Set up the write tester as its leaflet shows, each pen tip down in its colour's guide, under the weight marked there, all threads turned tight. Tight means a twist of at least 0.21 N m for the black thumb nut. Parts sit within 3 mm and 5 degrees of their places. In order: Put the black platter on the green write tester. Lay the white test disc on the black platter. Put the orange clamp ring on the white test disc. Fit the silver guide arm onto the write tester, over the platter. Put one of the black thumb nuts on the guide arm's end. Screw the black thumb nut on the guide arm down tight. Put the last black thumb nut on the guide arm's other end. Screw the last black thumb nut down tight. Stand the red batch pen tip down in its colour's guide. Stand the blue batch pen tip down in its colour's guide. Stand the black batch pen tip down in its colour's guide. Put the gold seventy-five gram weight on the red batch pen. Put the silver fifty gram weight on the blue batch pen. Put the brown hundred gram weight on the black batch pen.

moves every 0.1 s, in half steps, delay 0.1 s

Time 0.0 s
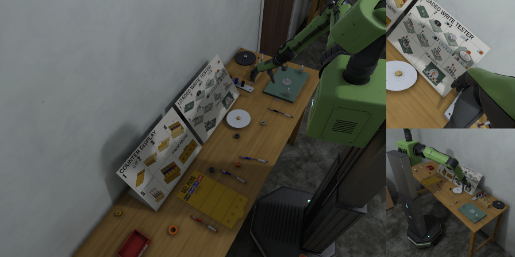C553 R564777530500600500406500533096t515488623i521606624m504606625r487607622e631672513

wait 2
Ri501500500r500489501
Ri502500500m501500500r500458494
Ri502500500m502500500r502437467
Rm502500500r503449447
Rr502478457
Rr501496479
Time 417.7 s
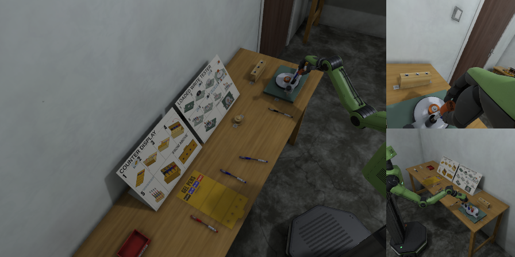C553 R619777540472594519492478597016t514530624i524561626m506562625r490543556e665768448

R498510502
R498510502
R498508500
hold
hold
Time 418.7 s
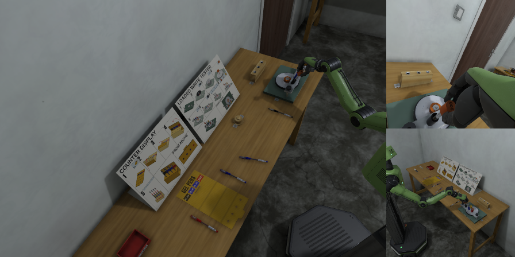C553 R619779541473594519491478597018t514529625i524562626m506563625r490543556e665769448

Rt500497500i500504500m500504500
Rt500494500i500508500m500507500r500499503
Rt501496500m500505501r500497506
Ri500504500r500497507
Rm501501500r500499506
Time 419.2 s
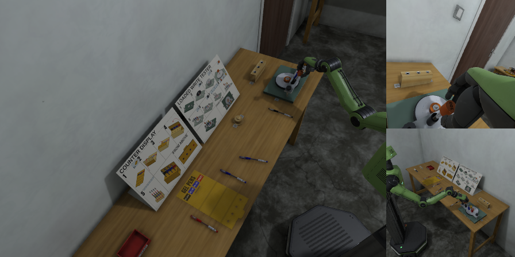C553 R619779541472594519491478597032t514523625i524570626m506570625r490541560e665769447

Rr500500504
R503486496
R509466493500502500500
R516446490498504502500r500500501
R518436487498506502500t500499500i500501500m500501500
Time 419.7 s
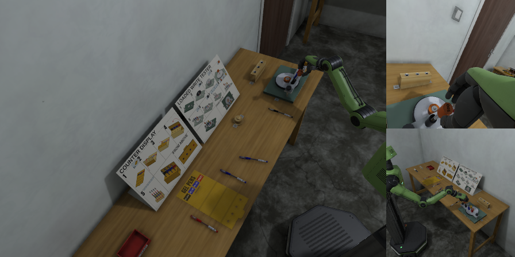C553 R620775540473594519492478597033t515523625i524571626m507571625r490540565e665769448

R528438480498508502500t500491500i500509500m500510500
R539448474498510502500t500482500i500518500m500518500
R543460473496512501500t500483500m500516500
R536472478496510501500
R520484487498506502500
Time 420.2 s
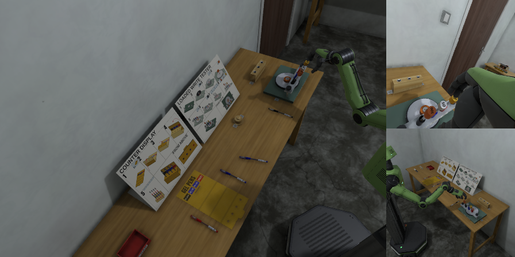C553 R628761534472594519501481598066t515506625i524587626m507588625r490540566e668767450

R507494495
hold
hold
hold
hold
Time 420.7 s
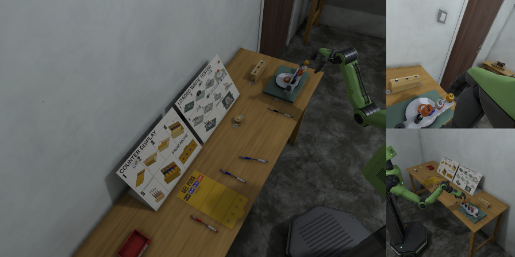C553 R630760533472594519503481598070t515504625i524589626m507589625r490540566e669768450

hold
hold
hold
hold
hold
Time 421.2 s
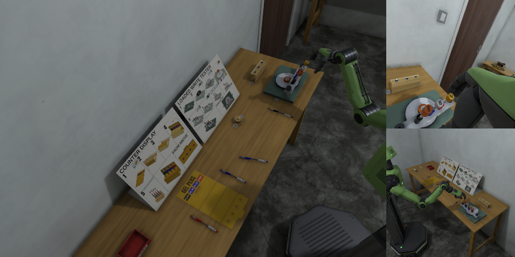C553 R630760533472594519503481598070t515504625i524589626m507589625r490540566e669767450

done
